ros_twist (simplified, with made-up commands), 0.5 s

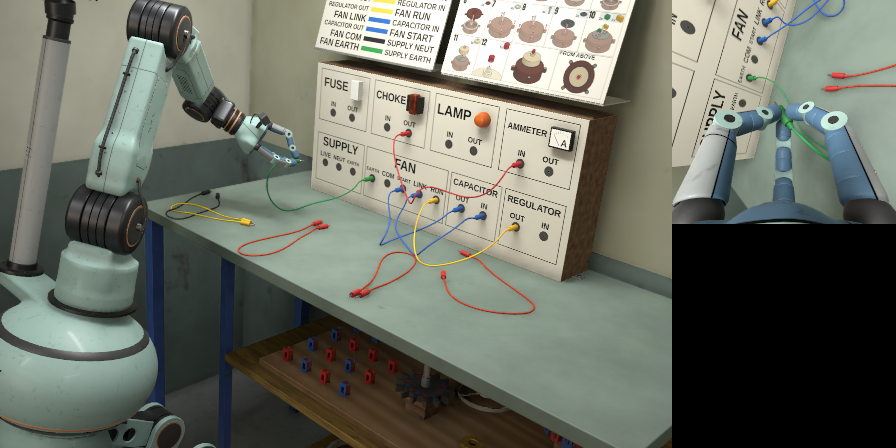R 505 90 147, 65 -56 -51, -51 17 -84, 7, tips 0 -11 144, 10 5 146, -11 5 146. Base. Camera -693 -1259 630, 67 66 -34, 72 -69 7

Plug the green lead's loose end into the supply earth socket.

twist: {linear: {x: 0.136, y: -0.015, z: -0.029}, angular: {x: -0.47, y: 0.24, z: 1.00}}
gripper: {position: 0.000}
thumb: {thumb_x: 0.000, thumb_y: -0.002, thumb_z: 0.000}
index: {index_x: 0.000, index_y: 0.002, index_z: 0.000}
middle: {middle_x: 0.000, middle_y: 0.000, middle_z: -0.002}
cmd_vel: {linear: {x: 0.000, y: 0.000}, angular: {z: 0.000}}
